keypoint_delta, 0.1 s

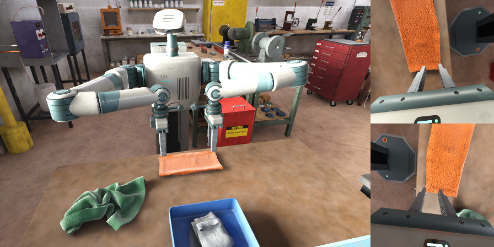R -97 579 794, 2 100 -9, 17 -9 -98, 40. L 124 578 827, 1 100 -9, -17 9 98, 40. Base. Camera 1499, 0 49 87, 100 0 0

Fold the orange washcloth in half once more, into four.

R498485487491499504520502513 L535479485467493517490507523 B500500500
